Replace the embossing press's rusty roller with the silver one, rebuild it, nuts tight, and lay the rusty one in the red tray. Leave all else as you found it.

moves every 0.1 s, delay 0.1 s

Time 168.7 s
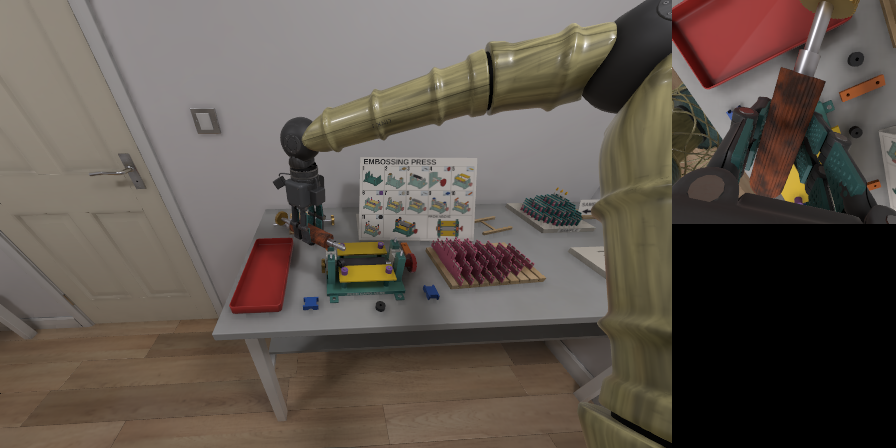C533 R478587371501600499566500575039e584495327

R445509501500529500500
R450518501500529501500
R460530501501529501500
R471538501501527501500
R484536500501521501500
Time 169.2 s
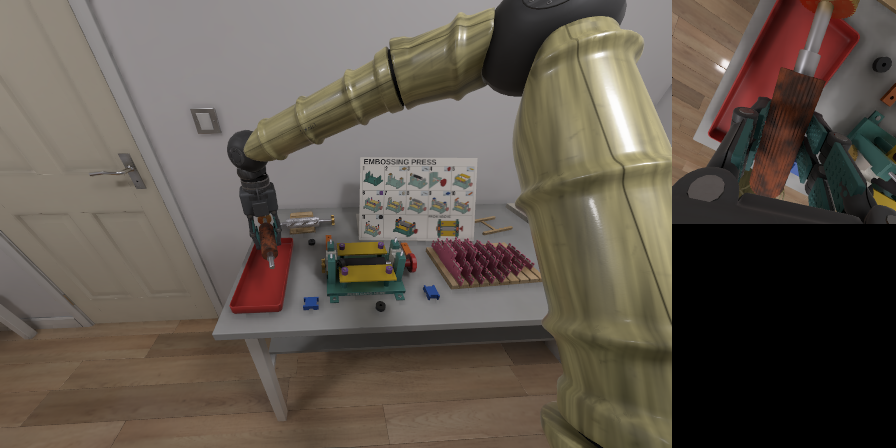C533 R450596371501600499596499529039e553492329

R495528500500514500500
R501515500500507500500
hold
hold
hold
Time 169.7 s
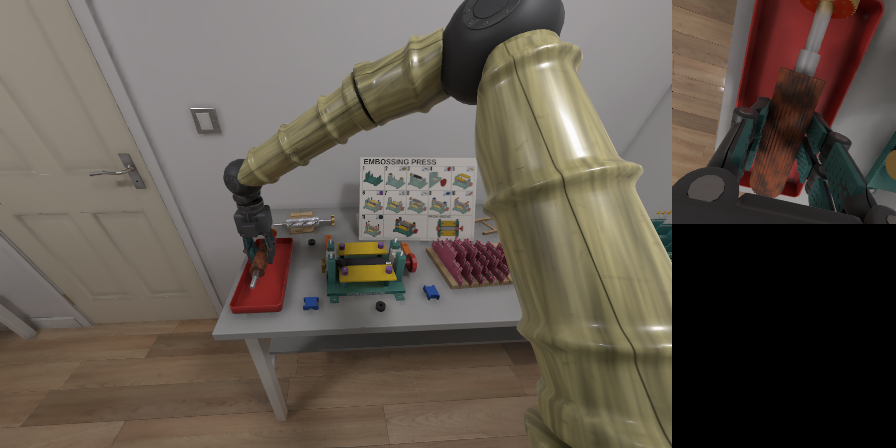C533 R446609371501600500600499506039e544494330

R500508500
R500517500
R500522500
R500522499
R501519499
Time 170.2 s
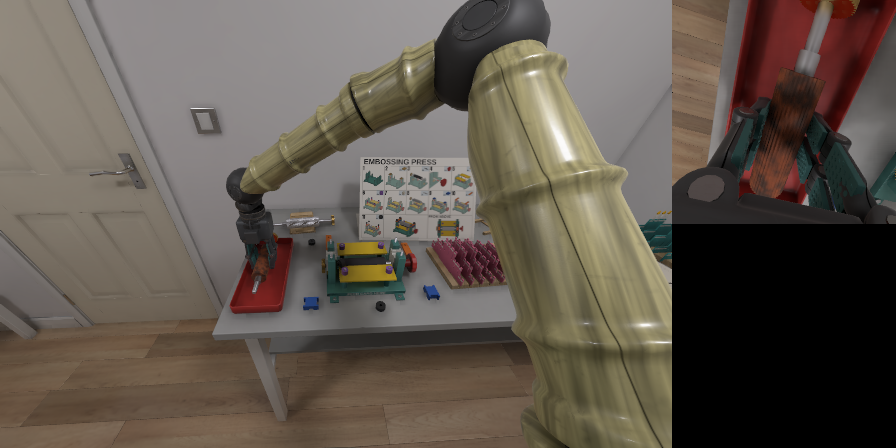C533 R446615371501600500600499506039e542497332

R501514500
R501506500
hold
hold
R500501499500500500521
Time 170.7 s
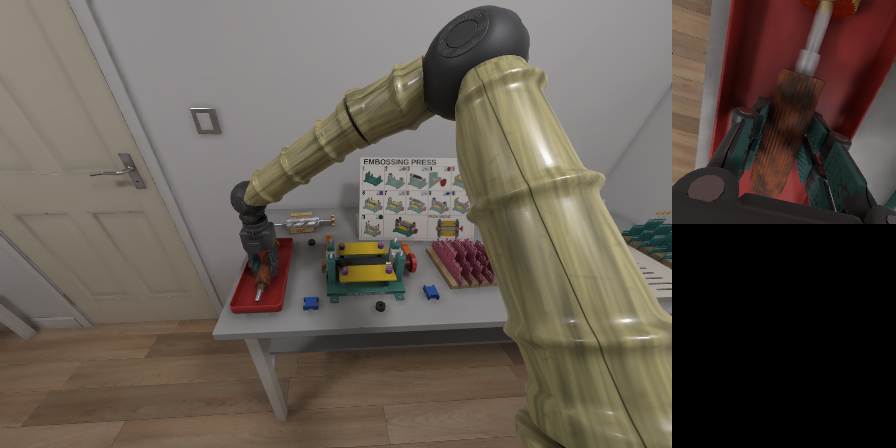C533 R446622371501600500600499506039e540499334

hold
hold
hold
hold
hold
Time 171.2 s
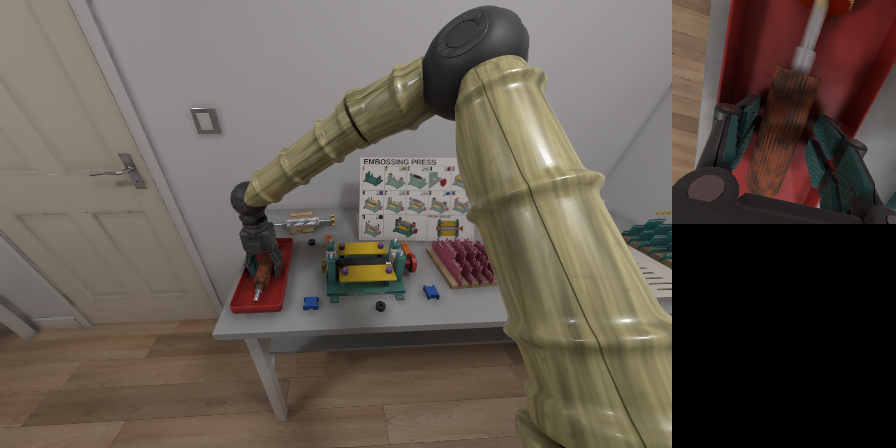C533 R446622371501600500600499506060e540499334

R500486500e502493494
R500470500500502500500e506486489
R502455500500510500500e509478482
R506449500500520500472
R515447500500525500500
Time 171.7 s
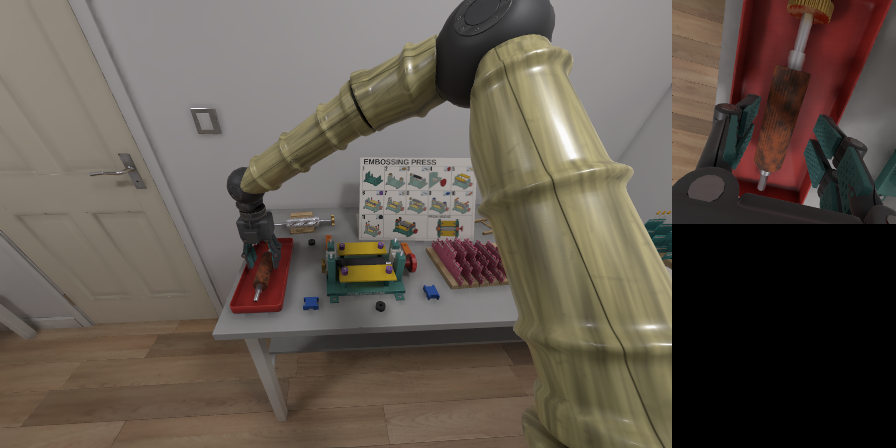C533 R446610371500600500600500499060e543494330

R524449499500528500500e526475475
R537458499498529499500e537482481
R547470499496528498500e544491489
R553482499493528496500e546499496
R557491499489529495500e546507503
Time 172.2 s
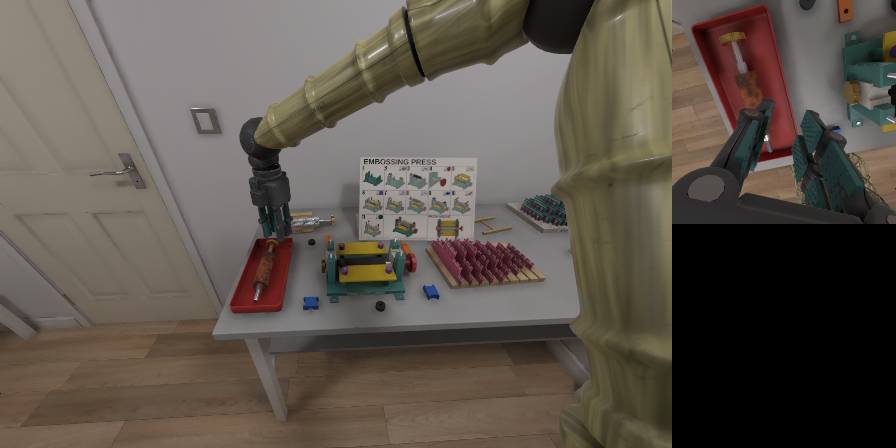C533 R462586371501600498586498450032e559482318

R558499499487528493500e542511505
R558503498487528491500e533507500
R557507498490527490500e532508500
R553510498492525491500e534511502
R539517500495519493500e521508502
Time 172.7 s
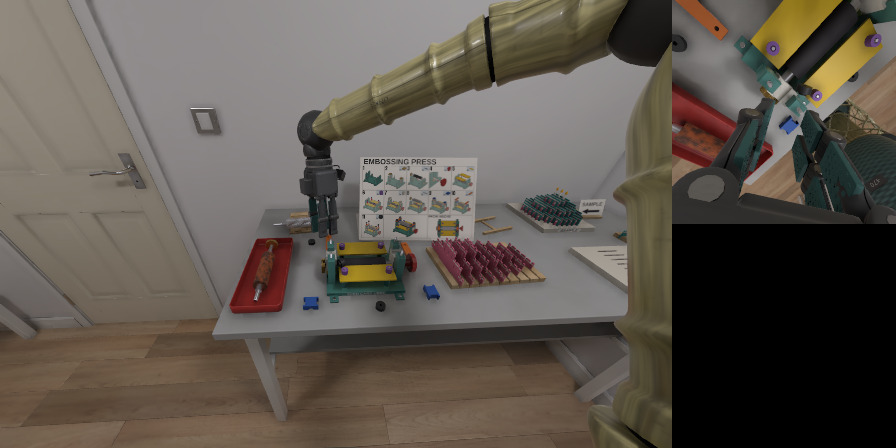C533 R494584370506597476546476415032e582485318

R523521500498513495500e507503501
R508518497500507496500e500501501
R502513496
R501508498
hold
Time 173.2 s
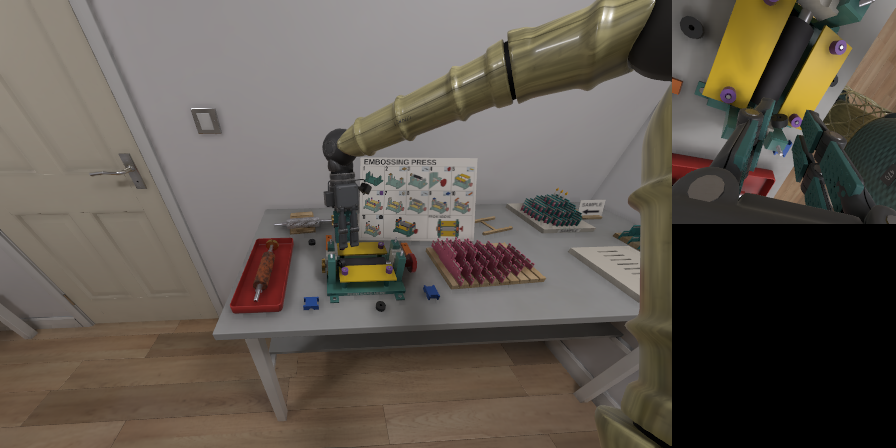C533 R506593369508595471525469408032e587488319

hold
hold
R501504499
R502509498
R501512497
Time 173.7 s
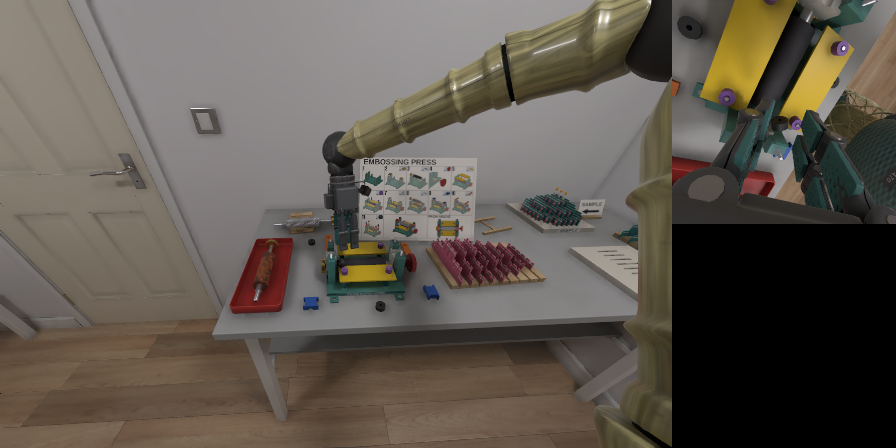C533 R506595369508595471525469408032e587488319

R501514496
R501514496
R501512496
R500509497
R500505498
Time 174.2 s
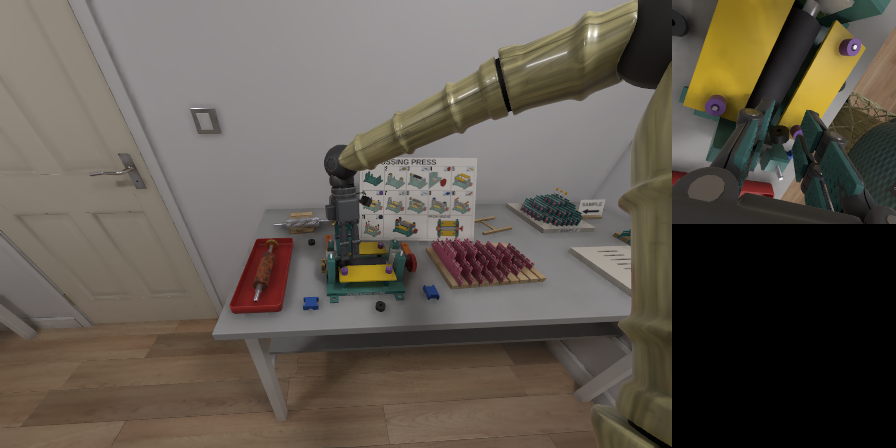C533 R507602367508595470525469408032e587490321

R500502499
hold
R500500500
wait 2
R500502499
R500505499
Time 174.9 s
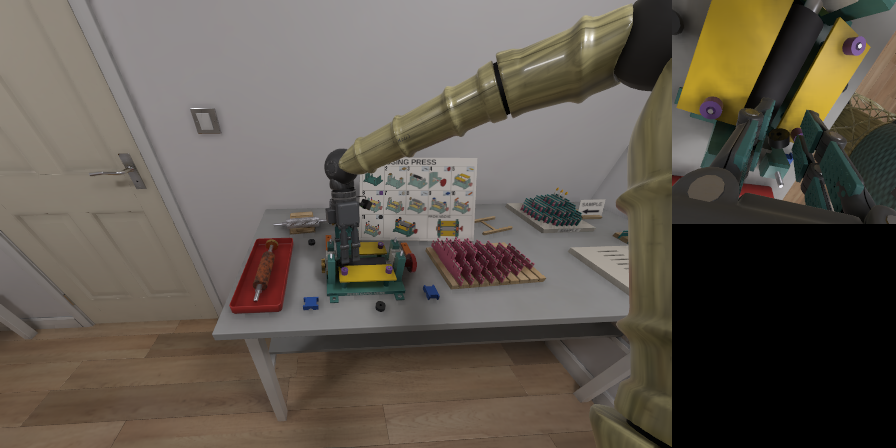C533 R507603367508595471525469408032e587490321

R500506498
R500505498
R500504499
R500502499
R500501499
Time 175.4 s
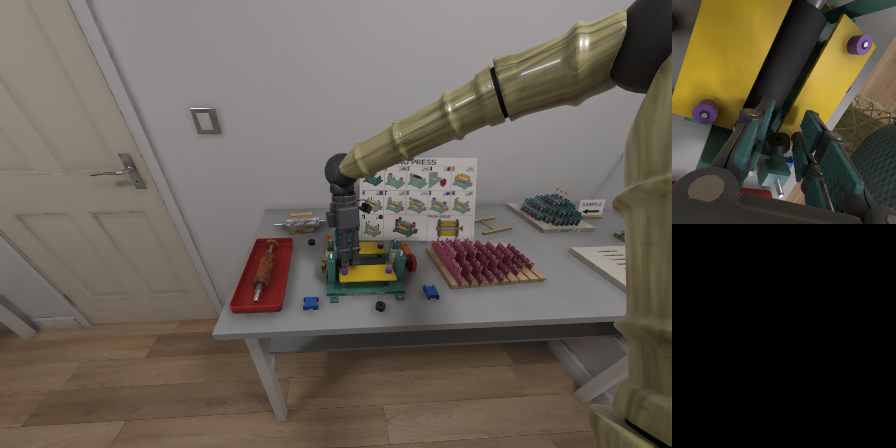C533 R507606366508595471525469408032e587491322

R500500500
R500500500500500500488
hold
hold
hold
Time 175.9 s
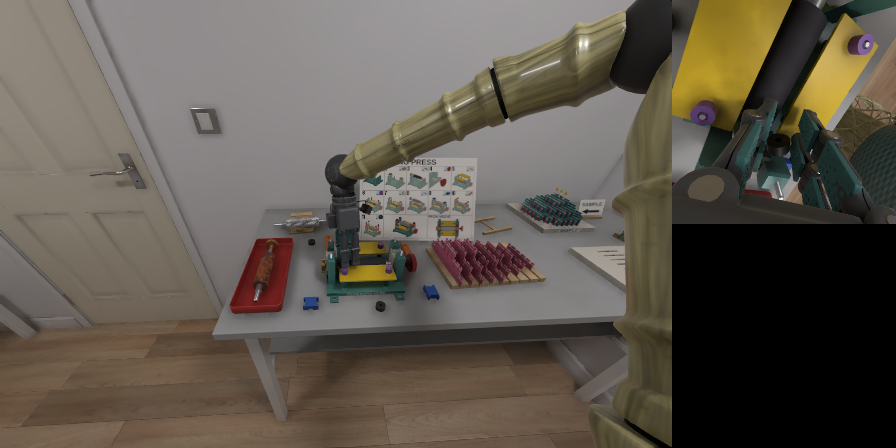C533 R507606366508595471525469408027e587491322

hold
R500500500500500500493
R500500500500500500504
hold
hold
hold
